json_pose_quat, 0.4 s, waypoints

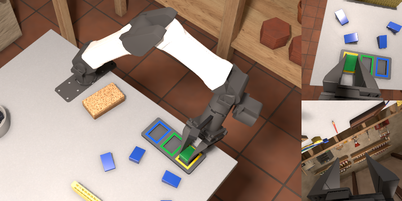R 360 -309 944, 95 23 -23, -16 95 27, 75. L 468 305 862, 1 -58 -82, -100 -2 0, 29. Camera 771 -116 1923, -39 38 -84, 71 71 -1
{"right": {"position": [0.360, -0.309, 0.944], "rotation": [0.602, 0.018, 0.783, 0.158], "gripper": 0.075}, "left": {"position": [0.468, 0.305, 0.862], "rotation": [0.212, 0.681, -0.666, 0.217], "gripper": 0.029}}

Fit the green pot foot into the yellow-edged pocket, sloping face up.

{"right": {"position": [0.360, -0.308, 0.944]}, "left": {"position": [0.469, 0.306, 0.853], "rotation": [0.209, 0.684, -0.664, 0.218], "gripper": 0.025}}
